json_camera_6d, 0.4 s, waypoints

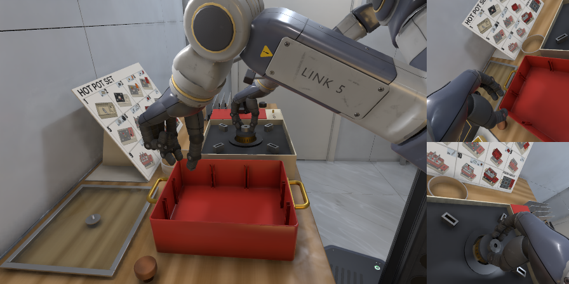R 95 -49 758, 5 90 43, -68 -29 68, 30, tips 15 24 125, 24 68 125, 7 69 125, -10 44 56, -22 42 51. L -52 28 426, 5 90 43, 75 25 -62, 24, tips 15 -27 124, 24 -66 125, 7 -66 125, -10 -40 66, -21 -39 60. Base. Camera 399, -5 -90 -43
{"right": {"position": [0.095, -0.049, 0.758], "rotation": [-0.732, 0.331, -0.596, -0.680, -0.286, 0.676], "gripper": 0.030, "thumb": [0.015, 0.024, 0.125], "index": [0.024, 0.068, 0.125], "middle": [0.007, 0.069, 0.125], "ring": [-0.010, 0.044, 0.056], "little": [-0.022, 0.042, 0.051]}, "left": {"position": [-0.052, 0.028, 0.426], "rotation": [0.664, -0.355, 0.658, 0.746, 0.254, -0.615], "gripper": 0.024, "thumb": [0.015, -0.027, 0.124], "index": [0.024, -0.066, 0.125], "middle": [0.007, -0.066, 0.125], "ring": [-0.010, -0.040, 0.066], "little": [-0.021, -0.039, 0.060]}, "base": [0.000, 0.000, 0.000]}

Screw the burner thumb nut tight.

{"right": {"position": [0.096, -0.049, 0.758], "rotation": [-0.675, 0.354, -0.647, -0.735, -0.258, 0.627], "gripper": 0.031, "thumb": [0.015, 0.024, 0.124], "index": [0.024, 0.069, 0.125], "middle": [0.007, 0.070, 0.125], "ring": [-0.010, 0.041, 0.060], "little": [-0.021, 0.039, 0.056]}, "left": {"position": [-0.052, 0.029, 0.425], "rotation": [0.664, -0.354, 0.659, 0.746, 0.254, -0.615], "gripper": 0.024, "thumb": [0.015, -0.027, 0.124], "index": [0.024, -0.066, 0.125], "middle": [0.007, -0.066, 0.125], "ring": [-0.010, -0.040, 0.066], "little": [-0.021, -0.039, 0.060]}, "base": [0.000, 0.000, 0.000]}
